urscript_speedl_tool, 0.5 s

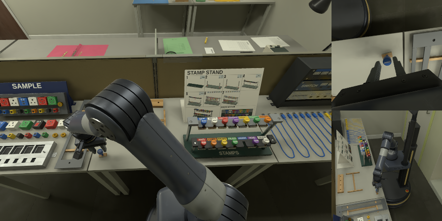R -311 653 305, 0 100 0, -98 0 -21, 36. Head -3 50. Camera 717, 0 77 64, 100 0 0

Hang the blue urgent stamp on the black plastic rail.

speedl(in_tool([0.001, -0.001, 0.019, 0.00, 0.00, 0.00]), a=5)
rq_move(255)
set_head([0.00, 0.00])
